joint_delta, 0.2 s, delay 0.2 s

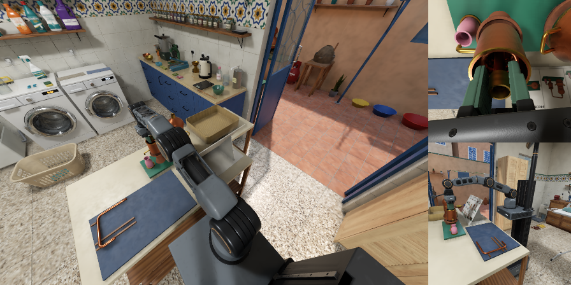R joints -4 63 37 0 80 -8, 690 49 1042, -1 0 -100, 22 -98 0, 24. Torso joints 584. Base. Camera 4 118 1613, 55 -42 -72, -61 -80 0

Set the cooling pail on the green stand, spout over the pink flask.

R500505503500492500477 B500500500
